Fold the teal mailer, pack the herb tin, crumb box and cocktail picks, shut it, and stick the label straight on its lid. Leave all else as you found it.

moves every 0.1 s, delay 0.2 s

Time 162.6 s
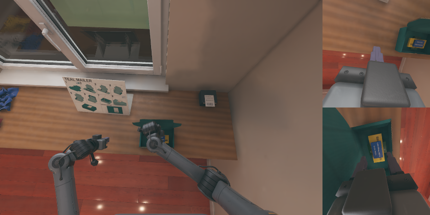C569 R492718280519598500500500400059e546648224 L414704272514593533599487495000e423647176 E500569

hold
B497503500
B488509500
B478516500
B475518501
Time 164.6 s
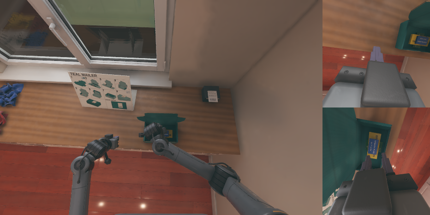C569 R498707284521596515544504410019e561647229 L431712276510592537599491496000e425644169 E500569

R511478508503470496500 L536516505503498502500
R511478508503470496500 L536516506503498502500
R511478507504470497500 L536516505504499503500
R511478507504471497500 L534517504504499503500
R510478507503472496500 L531516504503499503500
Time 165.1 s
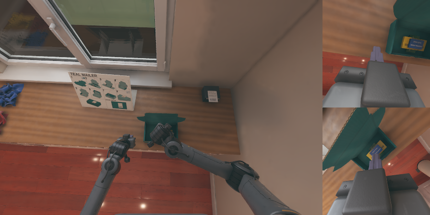C569 R504695288514593533587505450000e577644230 L451721279504590543600496498000e422645173 E500569

R509479509503473496500 L528515505502499502500
R508483516502478497500 L521515504502500501500
R507487524502484498500 L514515502501500501500
R504492532501490499500 L506514501
R503496537501494499500 L502513501
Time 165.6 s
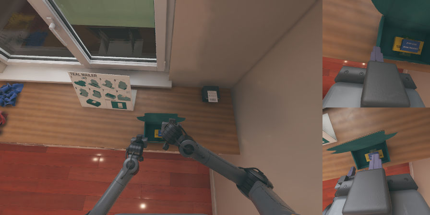C569 R509684298502591542600500496000e583645223 L464730281501588547600500499000e428648181 E500569

R501498532 L500510500
R501498522 L500506499
R500499511
L500504499
hold
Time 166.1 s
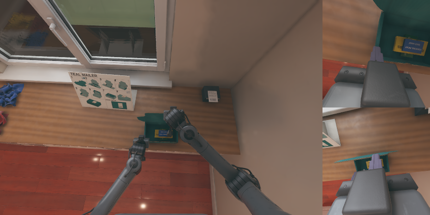C569 R509683310501591542600500499000e574647224 L465733282501588547600500499000e429649182 E500569

R501500499
hold
hold
hold
R501500500
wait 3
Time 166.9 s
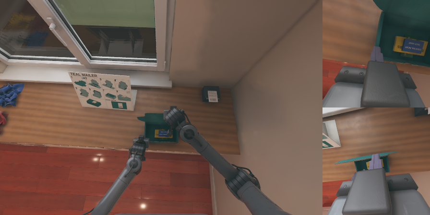C569 R510683310501590543600500499000e574647224 L465733282501588547600500499000e429649182 E500569

R501507500
R501514499
R500513499
R500507499
R500505494 L500504499500500500500
R500506488
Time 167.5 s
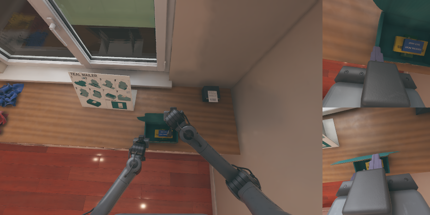C569 R510687310501590543600500499000e575647224 L465733282501588547600500499000e429649182 E500569

R499509479
R499512473
R499517479
R500523490
R500531496
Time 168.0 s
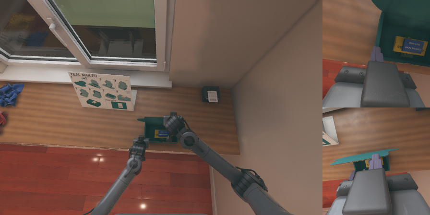C569 R510689301500590544600500498000e582645222 L465733282500588547600500499000e429649182 E500569

R500533497
R500531498
R500532498
R500531499
R500526500
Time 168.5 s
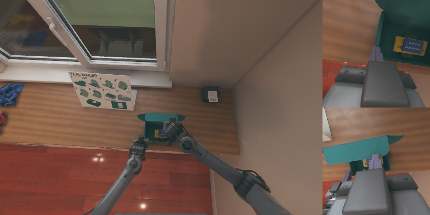C569 R510703299501590543600500499000e581646221 L465733282501588547600500499000e429649182 E500569

R500516500
hold
R500494496
R500484489
R500479477
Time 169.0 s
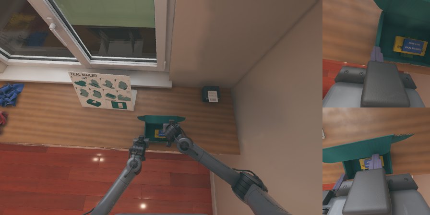C569 R510711299501590543600500499000e580646221 L465733282501588547600500499000e429649182 E500569

R500481469
R500488478
hold
hold
hold
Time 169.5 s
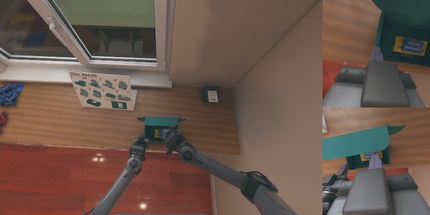C569 R510703288501590543600500499000e587644221 L465733282501588547600500499000e429649182 E500569

hold
hold
R507502501500501500500 L496499502500499500500
R516504502501502500500 L491492506500498500500
R528507502502503500500e520493493 L485480512501496500500
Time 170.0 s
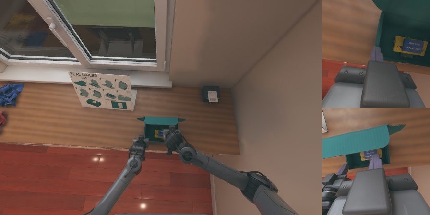C569 R510703289501590543600500499000e588644220 L465733282501588547600500499000e429649182 E500569

R539511504503504500500e526490490 L480470516501495500500
R545513506504505500500e525490486 L478467518501495500500
R544513507504505500500 L477468521502495500500
R536512514503504500500 L482474526502496500500
R528510522502503499500 L488482531501497500500
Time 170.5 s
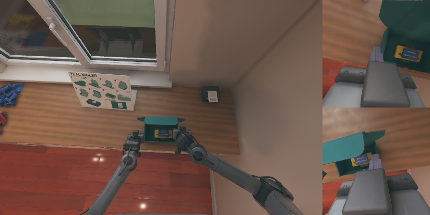C569 R529708291504588547600500491000e600639214 L455720289497587549600500507000e425649182 E500569

R517508531502502500500 L493490536
R508506536501501500500 L498498537500499500500
R503504529 L500501529
R500502519 L502501519
R500502508 L501502508
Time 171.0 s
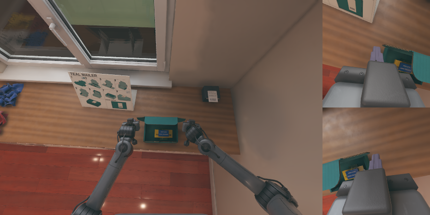C569 R539713306506587549599500487000e595642216 L450713307495587550599500511000e428651196 E500569

hold
hold
hold
R496500501 L503500501
R493500502 L506500501
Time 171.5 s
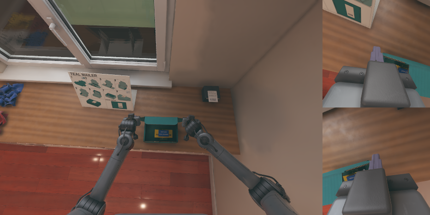C569 R539713310507587549599500487000e594642217 L450713311495587550599500511000e429651198 E500569

R493500501 L506500500
R496500498 L504501498
R497501494 L503501495
R497501491 L503501491500500500500
R496501490 L504501489
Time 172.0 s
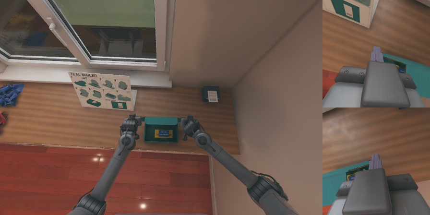C569 R537713309507587550599500487000e593642218 L452713310494587550599500511000e429651198 E500569

R495501490 L504501490
R495501490 L505501491
R494501490 L506501490
R491501489e503498501 L508501489
R489501489 L511501489
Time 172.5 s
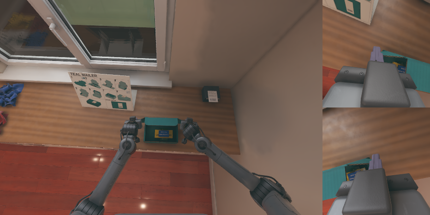C569 R536713305507586550599499486000e595642216 L453713305494586550599500512000e428651194 E500569

R485500491 L515501491
R482500493 L517500492
R480500495 L519500493
R480500496 L520500495
R482500498 L518500497
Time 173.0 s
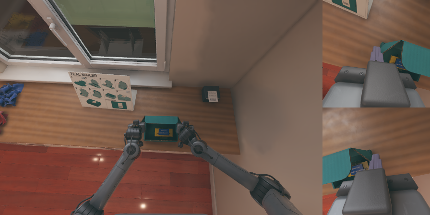C569 R529714300507587549599500487000e593642219 L460714300494587550599500512000e429651193 E500569

R485500499 L514500499
R489500500 L510500500
R494500500 L507500501
R497500500
R500500499 L499500499
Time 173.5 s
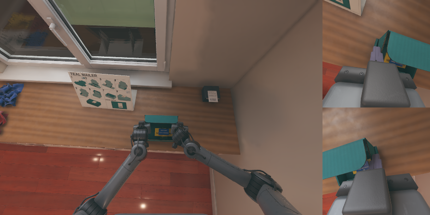C569 R522714299507587549599500487000e590643222 L467714300494587550599500511000e431651195 E500569

R510500496 L490500497
R521500494 L479501495
R528501493 L472501494
R530500494 L469500495
R524498498497500501500 L476498500497500500500
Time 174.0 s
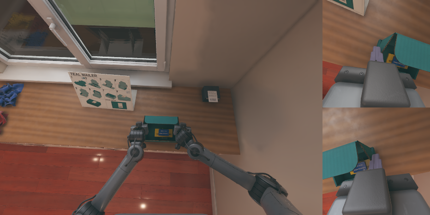C569 R530714297507587549599500487000e595641217 L459714298494587550599500511000e427650190 E500569

R515496505494501501500 L485497505493500499500
R508497514489501501500 L491497514489499499500
R505500520485501502500 L495499519485499499500
R503501521484501503500 L499500522484499498500
R501502519484501502500 L501502520484499498500
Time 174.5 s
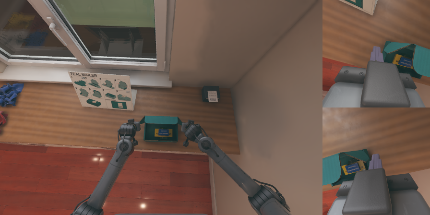C569 R538713302505593535599500486000e586646209 L451713302496594535599500512000e430651197 E500569

R499502512489501501500 L502501513489499499500
R499500505
R501500498499500500500 L501501498499500500500
R501500499
hold
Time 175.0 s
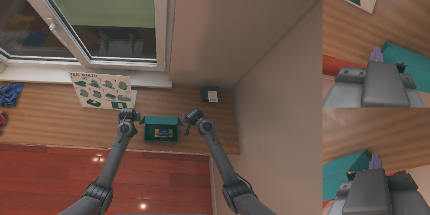C569 R538713307503598519599500485000e570650214 L451713308497598520599500513000e435651209 E500569

hold
hold
hold
R500500501
hold
hold
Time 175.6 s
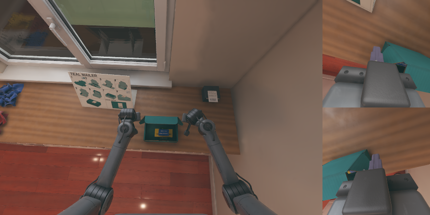C569 R538713307503598520599500485000e570650214 L451713308497598520599500513000e435651209 E500569

R490500501 L510500502
R481500503 L520500504500501500500
R479500503 L523499503
R481500501 L520500501
R483500500 L517501499
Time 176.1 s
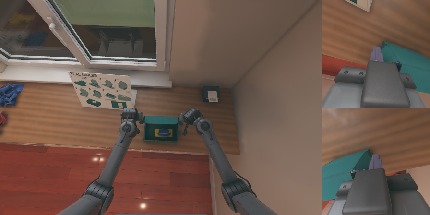C569 R533713308503598520599500485000e569649217 L457713309498598520599500512000e436651212 E500569

R486500501 L514500499
R489500500 L511499500
R492500500 L508500500
R495500500 L505500500
R497500500 L503500499
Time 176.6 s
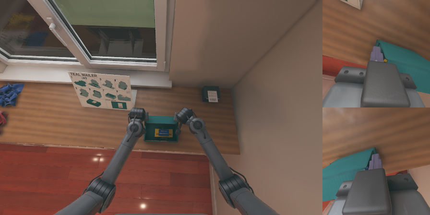C569 R525713308503598520599500485000e567649219 L464714309497598520599500512000e437650213 E500569

R497500497501500500500 L503500496501500500500
R497501492503500500500 L503501492503500500500
R497503486506500500500 L502503486505500500500
R497505480507500499500e532495493 L502505480507500501500
R496509476509500498500e539491498 L502509475509501501500
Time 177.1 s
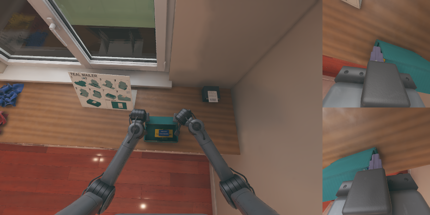C569 R525714306504597523599500484000e572649217 L465714307497597523599500513000e435651209 E500569

R496513474510499498500e541488503 L502513473510501501500
R495518473511499499500 L502519472511501501500
R496522474511499499500 L502522475512501501500
R496524478511499498500 L502523479511501502500
R497524483510499498500 L502523483510501502500
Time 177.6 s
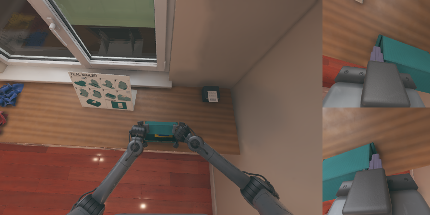C569 R525720293507591541599500484000e592642220 L464720294495591541599499513000e426650194 E500569

R497521488509499498500 L502521488509501501500
R497518491507499498500 L503518491507500501500e499499496
R497513495505500499500 L503513494505500501500
R498507498503500500500 L502508497503501501500
R502502499 L499503499
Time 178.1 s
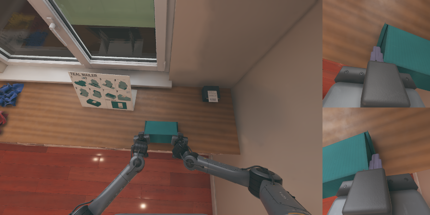C569 R525731286509583555599500484000e590641226 L464731287493583555599500513000e424650189 E500569

R506499499 L495501500
R510495498500500499500 L495503500
R511490497 L498505500
R515479496 L499503500501500500500
R516470495e525485502
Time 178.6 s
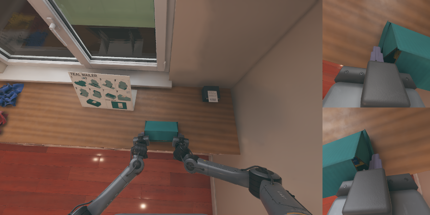C569 R528731285509582557599500485000e594640226 L462733286493582557599500512000e423650189 E500569

R510466495496499496500e519487506
R501467497492498492540e509492507
R493474498490494491540
R490482499488488492540
R488489499487482493540
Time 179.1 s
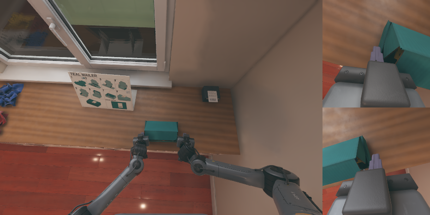C569 R532715283514585550599491488000e602635228 L462734286493582557599500512000e423650188 E500569

R487495499487478494540
R486497500489475497540
R487498500490473499540
R488498500492472500540
R488498499493471500527
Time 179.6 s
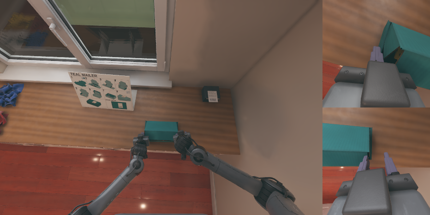C569 R525710282506594535594482530060e593643210 L462734286493582557599500512000e423650188 E500569

R488497499494470500500
R488497499495469500500
R488497499495469499500
R488497499495470498500
R488498499495472496500
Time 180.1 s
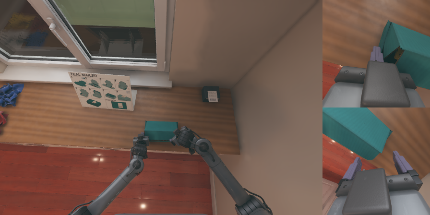C569 R519709282491597522561488578094e574650200 L462734286493582557599500512000e423650188 E500569

R489497499495474495500
R487498500494477493500
R484501501494480492500
R480505504494485492500
R478508505495491493500
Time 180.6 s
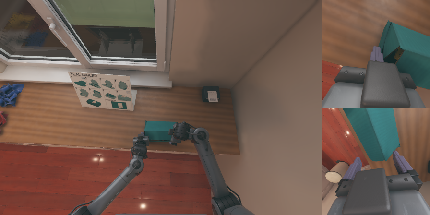C569 R512708282492599507515494599094e554651206 L462734286493582557599500512000e423650188 E500569

R480508504497496496500 L500501500
R486507502498498499500
R493504501
R498501501500500500500
hold
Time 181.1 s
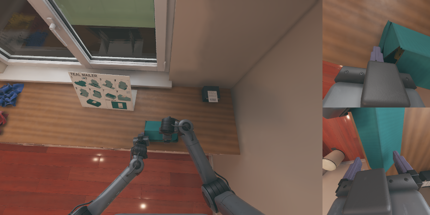C569 R502711284500600500501500600094e550650216 L462734286493582557599500512000e423650188 E500569

R500500500
R500501500
R501509501 L500500500
R502518501500501500500 L501499500
R502520501 L503499501
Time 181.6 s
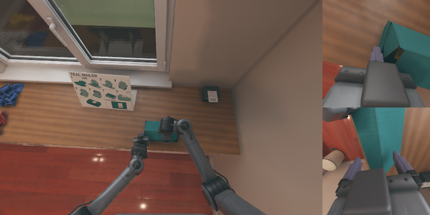C569 R502713284500600500501500600094e551650218 L462733286493582557599500512000e423650188 E500569

R501518502500500500496 L504499502
R501515504 L502502501
R501515505500500500482 L501504501
R501515507
R501516507499501500490
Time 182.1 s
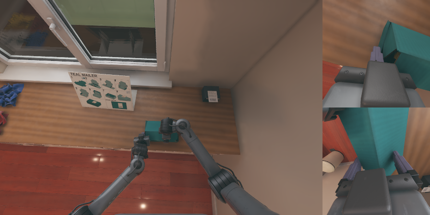C569 R503722286500600501502499600092e558648225 L463734287493582557599500512000e424650189 E500569

R501521501495500500490
R501519499493500500490
R502513499493501500490
R501507498494500500490
R501506496496500500493
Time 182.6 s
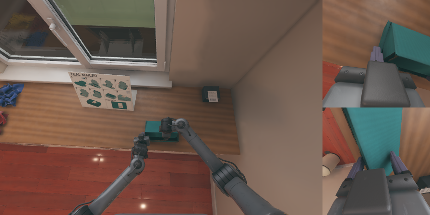C569 R503726290500600504503496600071e561647229 L463734287493582557599500512000e424650189 E500569

R501508495497500500500
R500509494
hold
R500499500500500500500 L500500499
hold
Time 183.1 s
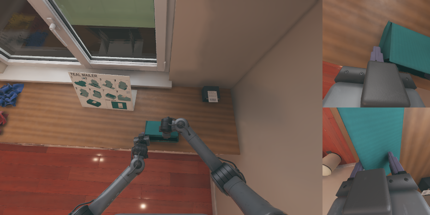C569 R503727289500600503503497600066e561647229 L463734287493582557599500512000e424650189 E500569

hold
hold
hold
R501502499497500500500 L500497500
R502503498495500500500 L501495500
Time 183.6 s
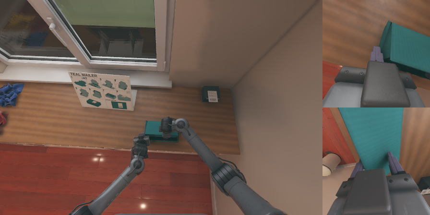C569 R503726290500600504503496600064e561647229 L463733287493582557599500512000e424650189 E500569

L502496500
R502505497 L504500500
R502507497 L504504500
R503509496 L502506500
R503510496 L501504500
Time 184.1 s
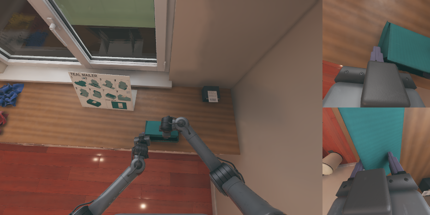C569 R503727289500600501503499600066e559647229 L464733287493582557599500512000e424650189 E500569

R502512495
R502514493
R502516492496500500510
R502518490494500500505
R502519488494500500510
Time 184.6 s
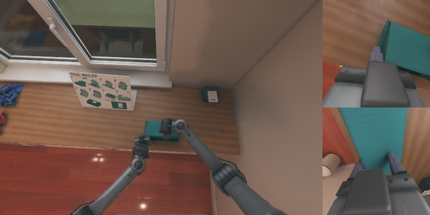C569 R503729288500600504503496600068e562647229 L464733287493582557599500512000e424650189 E500569

R502519487
R502520487492500500510
R502519489 L501502500
R502517490
R502512486
